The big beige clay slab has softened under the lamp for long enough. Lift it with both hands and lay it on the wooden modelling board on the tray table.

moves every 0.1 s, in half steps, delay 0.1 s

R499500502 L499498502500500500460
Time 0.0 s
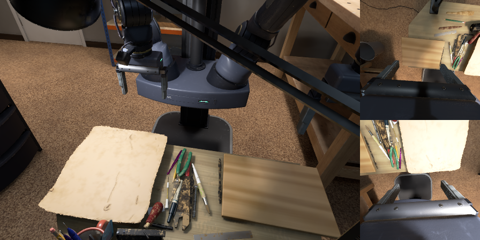C541 R473593386500600500402500518110e446492447 L572572324500600500402500518110e582504401

R501514508488496499500 L489502504493514509460
R501538521470488496500 L470508509484534523460
R493550525459486493500 L450512514475546531500
R481550518456486491500 L433514514470548535469
R470542509458492485500 L420518514467544532500
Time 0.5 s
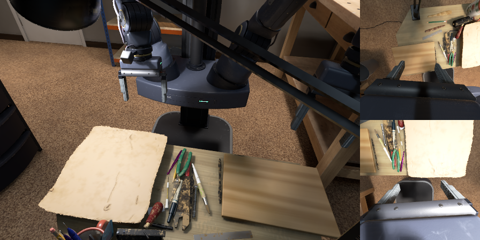C541 R472601390504597478401506510110e443492453 L564574326481598489411487544073e586502407

R464536507462498480500 L411522519462544529500
R458528505465506477500 L406524525455542521500
R455522502467514474500 L402526530452542513500
R444514499471522475500 L404528534449540506500
R428510497472528478500 L402534540446542501500
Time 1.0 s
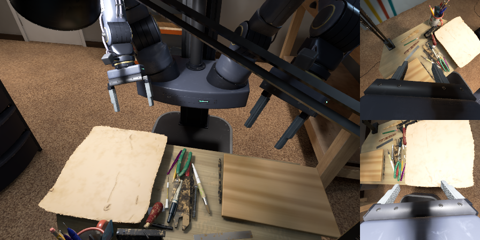C541 R461610391520582447405529509110e439493458 L539581332453582468439497580064e592499416

R418508501472532480500 L407532546447540496500
R404508506472536483500 L408534552447538493500
R399512512477538487500 L411530555448532495500
R397520521479536488500 L410528559450530496500
R406526532480532490500 L410524562454526500500
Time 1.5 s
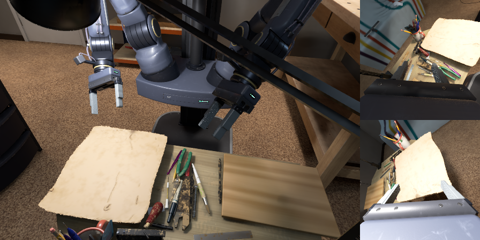C541 R437613393510564424417548529110e432497446 L514591345442563449470541586064e594501413

R418532542481528488500e416578426 L408520565459522503500
R436536546481522482500e405596440 L410516566462516506500
R455540544480516477500 L412514566468510508500
R479544539479510468500 L415512565474504507500
R498544534477506461500 L418510565476500504500e379544430
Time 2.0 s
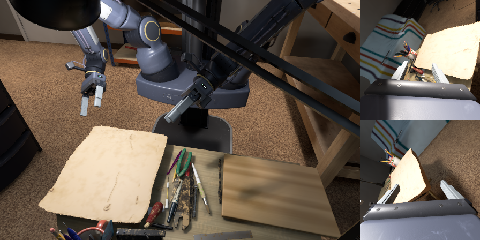C541 R419624405503549413434567535110e409519430 L489596363431542441481568571064e581509393

R511542524473502456500 L428510563479498501500
R520538516474500452500 L437512560482494496500
R527534511474498449500e446614533 L444512555485490493500
R528530504473496448500e453604547 L452512551487490490500
R523524500474494449500e462586561 L460514545490488487500
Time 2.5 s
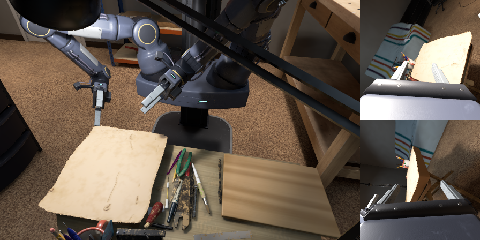C541 R423635409518521404471595515110e388552434 L471600380435533432480580557064e546519383

R515518497477494451500e471570566 L469516539494486485500
R508510499485496468500e483546548 L480512528497488488500
R504502501494498488500e495520519 L493504512
R503498500 L500500503
R501498498500500500500
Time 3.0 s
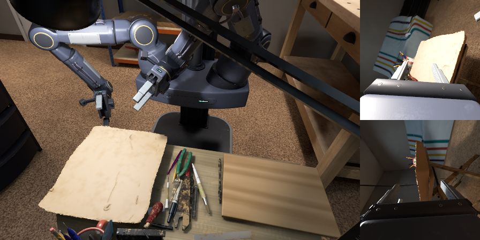C541 R426638409525500403500600500110e382569447 L465603387444536425484584552064e526522389

hold
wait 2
R500498503 L503498502
hold
hold
R501498496500502500460
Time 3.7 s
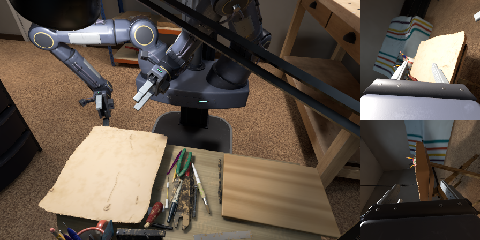C541 R426638409525500403500600500110e382569447 L465603387444536425483584552064e527522389

R496500469500510500460
R492504443500520500460
R490506429500526500500
R490506426500530500500
R490504426502532501468
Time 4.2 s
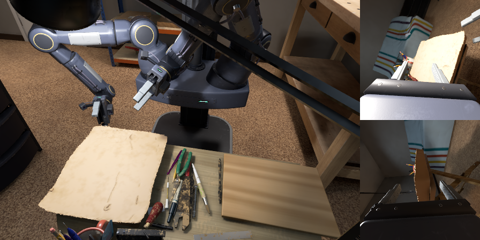C541 R424639398512500401500600500098e382570444 L465603387444536425483584552064e527522389

R493502425502534501500 L502498501
R495500432500532500500
R498500445500526500500
R499500469500516500500
hold
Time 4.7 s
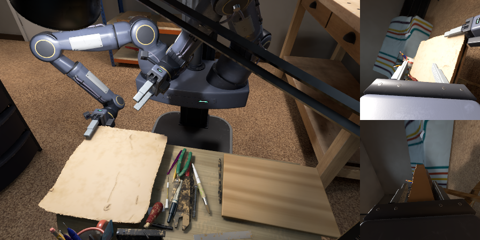C541 R422640379484500401500600500066e384578438 L465603387444536425483583552064e527522389

hold
R502498501500500500460
R502498501500500500460
R502498501499500502460
R502498501499500502460
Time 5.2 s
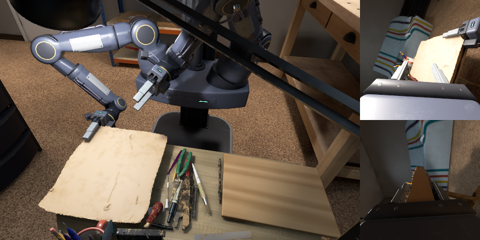C541 R421640378481500402501600500057e384579437 L465603387444536425483584552064e527522389

R502496501500500500460
R502496501500498500490
R502496501500498500490
R502496501500500500490
hold
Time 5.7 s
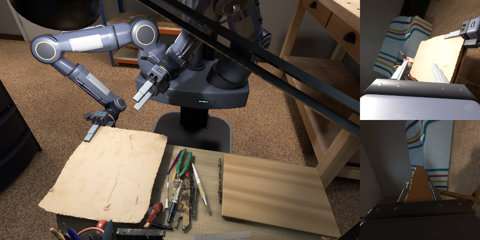C541 R421641378482500402500600500042e384579437 L465603387444536425483584552064e527522389

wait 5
R503494502
hold
hold
R501478498508500499500 L502498501
R502460497518500499500
